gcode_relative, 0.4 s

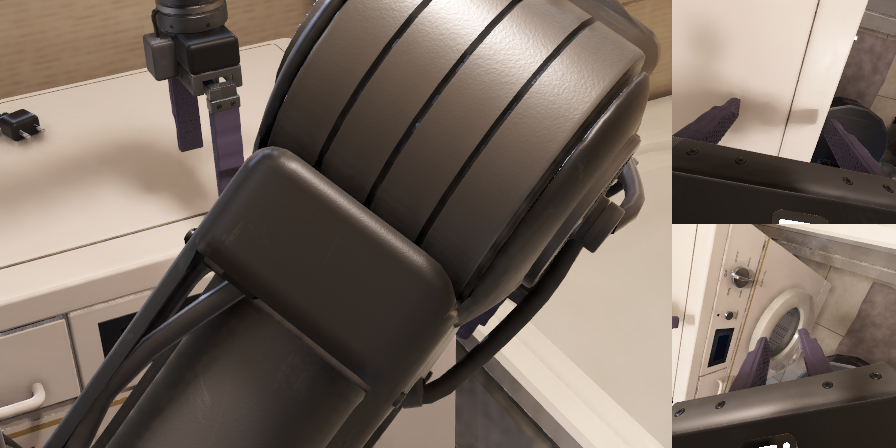R 475 164 893, 0 55 -84, 55 -70 -46, 38. L 388 472 899, 0 0 -100, 0 -100 0, 110. Camera 114 -462 1406, 34 78 -52, 90 -42 -5

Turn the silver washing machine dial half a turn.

T1 G91 G1 X9.2 Y40.3 Z-31.0 A11.5 B-8.5 C8.7 S37.6
